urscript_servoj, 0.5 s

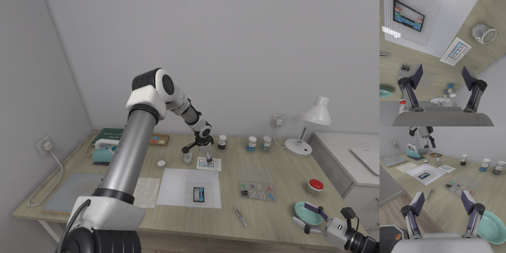R joints 95 -13 59 94 -71 37, 654 94 183, 3 97 -25, 100 -3 0, 82. L joints 126 39 87 -49 -24 -10, 597 535 177, 26 9 -96, 29 94 17, 86. Torso joints 708. Camera 114 72 791, 53 65 -55, 77 -64 0
servoj([1.6633, -0.2321, 1.0248, 1.6458, -1.2329, 0.6515]) # right
rq_move(38) # right
servoj([2.2071, 0.6783, 1.5251, -0.8530, -0.4116, -0.1823]) # left
rq_move(25) # left
set_torso([0.708])

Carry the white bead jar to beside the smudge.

servoj([2.2256, 0.8066, 1.2910, -0.8342, -0.5294, 0.2908]) # left
